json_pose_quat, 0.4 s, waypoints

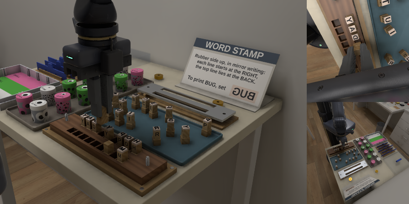R 305 -192 78, 0 1 -100, 92 -39 0, 12. Base. Camera -165 -457 333, 86 30 -41, 34 -94 1
{"arm": {"position": [0.305, -0.192, 0.078], "rotation": [0.003, -0.833, -0.553, -0.002], "gripper": 0.012}, "base": [0.000, 0.000, 0.000]}

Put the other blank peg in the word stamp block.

{"arm": {"position": [0.304, -0.193, 0.056], "rotation": [0.004, -0.830, -0.557, -0.002], "gripper": 0.009}}
